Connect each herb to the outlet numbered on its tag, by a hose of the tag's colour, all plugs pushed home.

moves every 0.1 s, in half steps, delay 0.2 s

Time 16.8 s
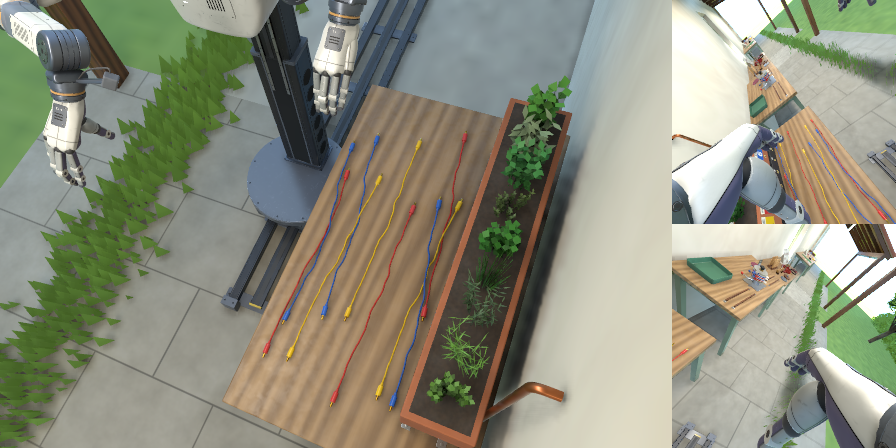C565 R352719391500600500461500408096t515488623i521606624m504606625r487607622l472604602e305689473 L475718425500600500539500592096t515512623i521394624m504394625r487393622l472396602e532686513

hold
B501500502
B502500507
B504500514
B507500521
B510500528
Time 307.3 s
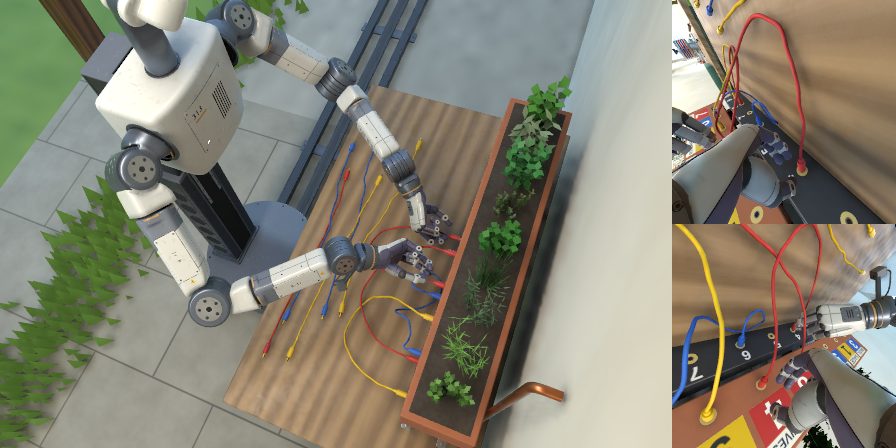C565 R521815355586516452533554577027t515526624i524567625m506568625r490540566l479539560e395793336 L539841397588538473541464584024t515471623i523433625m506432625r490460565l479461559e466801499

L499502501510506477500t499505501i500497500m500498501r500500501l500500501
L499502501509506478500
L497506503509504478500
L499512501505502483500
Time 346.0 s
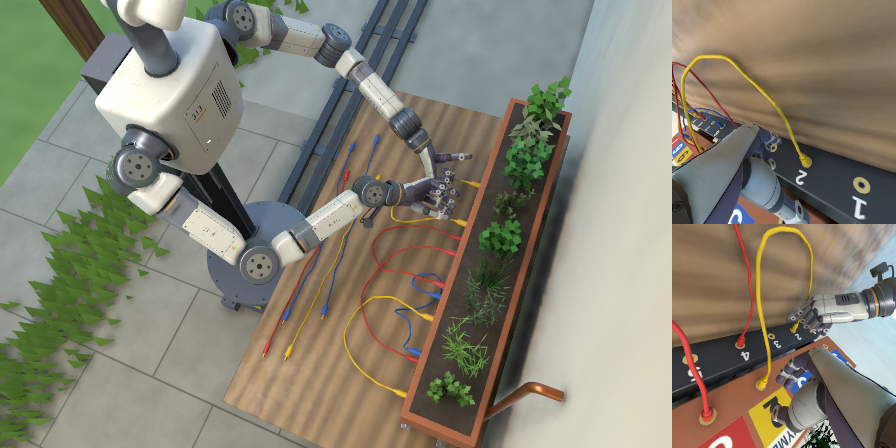C565 R538815397586516452533555577027t515526624i524568626m506568625r490540567l479539560e421791360 L554840438595515473530435569071t515511623i515395624m506456575r490460566l479461559e465795526

Rt500485502i498518502m499484486
Rt500472501i495530500m499476467
Rt500468498i495531497m500482457
Rt500476497i494520496m501494467
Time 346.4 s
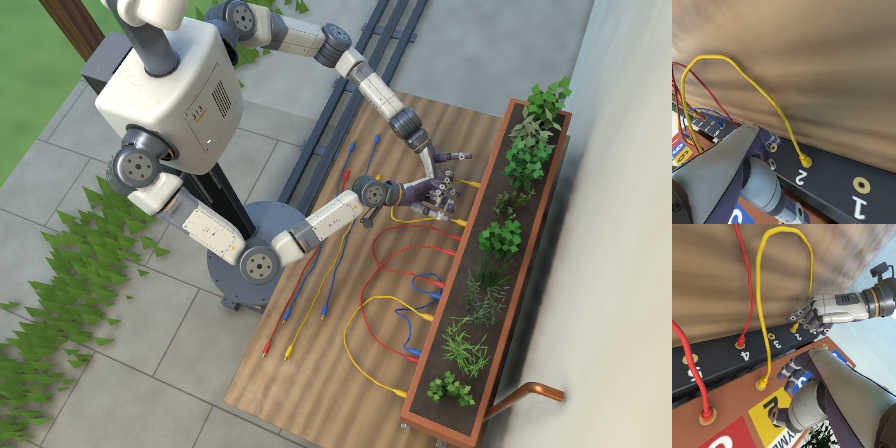C565 R538815397586516452533555577036t515517626i523580628m505556616r490540567l479539560e421791360 L554840438595515473530435569071t515512623i515395624m506456574r490460566l479461559e465795526

hold
Ri497502499m501500494
hold
hold
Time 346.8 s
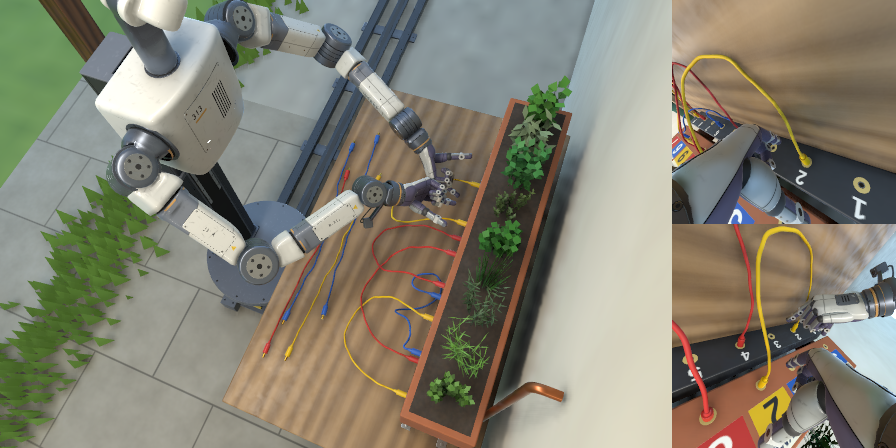C565 R538815397586516452533555577072t515488623i516605624m506544575r490540567l479539560e421791360 L554840438595515473530435569071t515512623i515395624m506456574r490460566l479461559e465795526

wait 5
R490500493501506499500t500508502i500493502 L496500499504496501500t500492501i500504501
R477500487501512499500t500516501i500483498 L489500498510490501500t500484500i500512501
R459500477503518497500t500515499i500484497 L479500500516480501500t500484498i500512501e460548472
R447498469501524496500t500511496i500488491 L473500503520474502500t500487493i500509499e455554460
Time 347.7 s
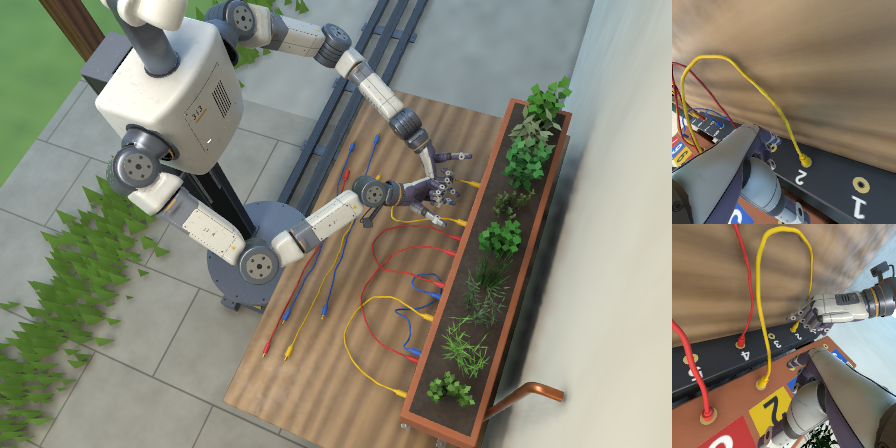C565 R538815397586516451534554577069t515489623i515604624m507543575r490540567l479539560e421792360 L554840438595515474529434569069t515510623i515396624m506456574r490460566l479461559e464795526

R441504461503528497500t500509490i501488484 L470500503523468504500t501487485i500510489e461548454
R444508461503530497500t501511484i501489487 L470498503522466506500t501490486i500512484
R445514459504530498500t501510486i501490492 L470500503519466509500t501489490i501510484
R445518459504530498500t501511492i501491499 L470500503515464511500t501490496i501509492
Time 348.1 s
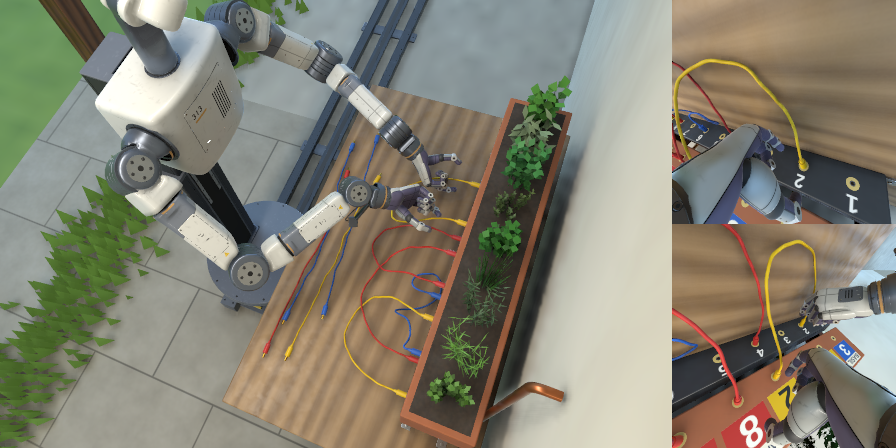C565 R526815389576515436549552570037t515510618i516579612m507543575r490540567l479539560e411800358 L548840439598520496518424563036t516487613i515416620m506456574r490460566l479461559e456806516

R447518458507530498500t501510497i501495500 L470500500513464512500i501510497
R445520459507530498500t500505499i500496500 L469500499511464512500t500497499i500506499
R447520458507530498500 L470500500508464512500i501504500
R447520458508530500500i500499500 L469500502506462514500t500501500i500502500
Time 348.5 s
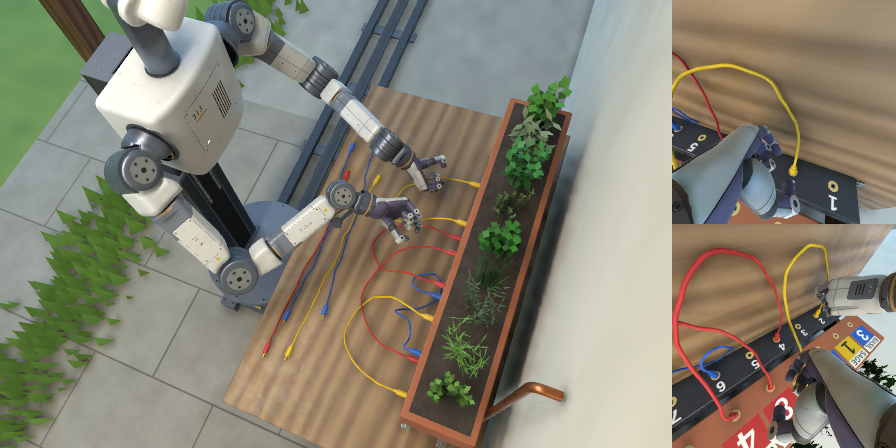C565 R515818381563517424562549562020t517521607i517570608m507543575r490540567l479539560e404805359 L543841441595526519510419558020t517477607i516427608m506456574r490460566l479461559e454810509

R447518458510528498500 L470500503505462512500t500501500
R447518458510528498500t500499500i500499499r500500499 L472500502501464511500t500500499i500502500
R445518456510528498500t501504499i501495498m500500498r500500498l500500499 L472500502496464510500t500495499i501506498m500500498r500499498l500499499e505496467
R447518458511528497500t500502500i500498500m500500499r500500499 L472500502493462510500t500498499i500502499m500500499r500500499l500499500e519488482
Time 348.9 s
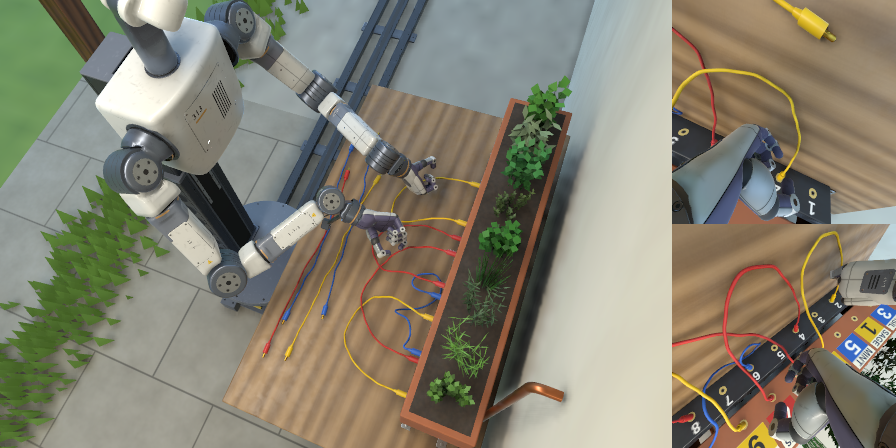C565 R503822372546522414574544551018t516523606i517568608m507543575r490540567l479539560e396809359 L536841442584532544502417556018t517477606i517431608m506456574r490460566l479461559e452811498

R447518458511528497500t501506499i501495499m500500498r500500498l500500498 L470500503492462509500t500499501i500498501m500500501r500500501l500500501e519486488
R447520458511528497500t500500501i499503501m500500501r500500501l500500501 L472500504489462506500i499497501m500500501r500500501e506496484
R447518458512526495500 L470500503486464504500m500500501
R445518459512526492500 L470500503485464502500
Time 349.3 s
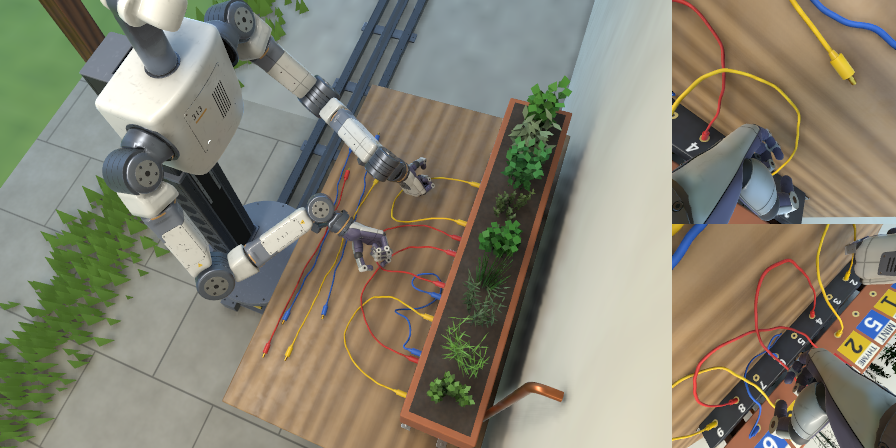C565 R490827361526529408585538536012t517527606i518564607m507543573r490540565l479539558e385813359 L528841444564541565491420559015t517474606i517433608m506457574r490460566l479461560e455810492

R447518458512526492500e460504491 L470500503484466499500
R447518458512526492500 L470500503481466497500
R447518458512526492500 L470500503478468494500
R444518458512526492500 L470500503478470491500
